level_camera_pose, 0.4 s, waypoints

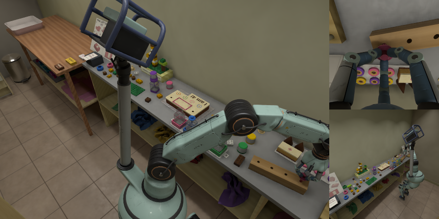R 576 898 534, 0 100 0, -25 0 97, 14, tips 0 -14 146, 13 7 146, -14 8 146. Base. Camera 1001, -3 67 74, 100 5 0
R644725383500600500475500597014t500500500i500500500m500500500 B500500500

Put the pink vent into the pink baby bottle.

R643707384500600500475500597000t500509496i489493494m511494495
